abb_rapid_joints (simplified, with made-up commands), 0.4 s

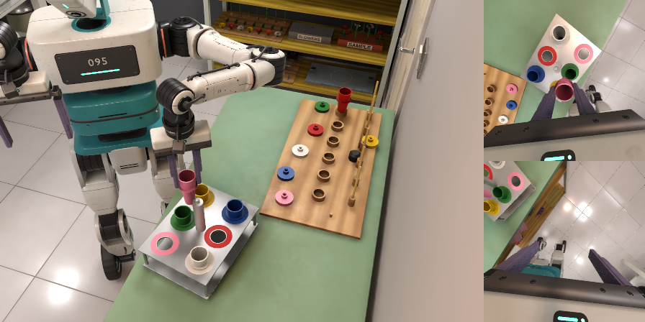R joints 131 41 -95 113 -53 98 -107, 341 -150 317, 0 0 -100, 0 -100 0, 128. L joints 98 38 -80 96 98 -104 61, 465 179 216, -1 1 -100, 3 -100 -1, 43. Torso joints 400. Base. Camera 1232 155 1055, -68 14 -72, 21 98 -1
T_ROB_R: MoveAbsJ [130.6,40.8,-95.4,112.8,-53.5,97.7,-106.9], v10, fine, tool0;
T_ROB_R: g_MoveTo 128.0;
T_ROB_L: MoveAbsJ [97.7,38.4,-80.3,96.4,98.2,-104.2,61.3], v10, fine, tool0;
T_ROB_L: g_MoveTo 42.5;
Set_torso [399.6];
Set_base [0.0,0.0,0.0];

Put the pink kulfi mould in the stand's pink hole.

T_ROB_R: MoveAbsJ [130.7,40.7,-95.3,112.6,-53.3,97.9,-107.0], v10, fine, tool0;
T_ROB_L: MoveAbsJ [97.3,21.7,-83.4,75.0,94.1,-100.8,55.4], v300, fine, tool0;
T_ROB_L: g_MoveTo 39.1;
Set_torso [397.7];
